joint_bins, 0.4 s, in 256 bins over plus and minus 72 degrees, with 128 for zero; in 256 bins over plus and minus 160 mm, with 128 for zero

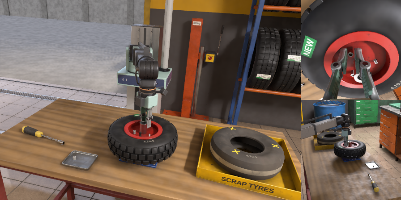R joints -18 97 165 165 0 -97 -129, 796 242 127, 0 0 -100, 54 84 0, 14. Torso joints 566. Base. Camera 1614 427 586, -90 -19 -39, -23 97 5

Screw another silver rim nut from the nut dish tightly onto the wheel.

128 128 128 128 128 128 127 0 128 128 128 128
